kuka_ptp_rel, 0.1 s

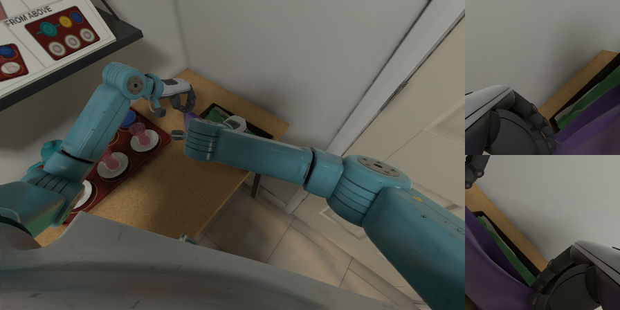R joints 60 -11 -86 81 11 -104 99, 444 102 128, 13 -4 -99, 95 -29 14, 0, tips 16 42 122, 21 55 125, 4 56 124. L joints 23 33 -9 102 42 -68 -7, 532 281 135, 13 -5 -99, -91 38 -14, 0, tips 16 -42 122, 21 -56 124, 4 -59 124. Torso joints 366. Base. Head 15 58. Camera 115 18 608, 51 14 -85, 26 -97 0

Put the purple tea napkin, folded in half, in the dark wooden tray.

R: PTP_REL {A1 -0.29, A2 0.14, A3 -0.07, A4 -0.75, A5 -0.06, A6 0.86, A7 -0.14}
L: PTP_REL {A1 0.45, A2 -0.56, A3 -0.59, A4 -1.05, A5 -0.74, A6 0.29, A7 0.05}
L: GRIP(0.5)
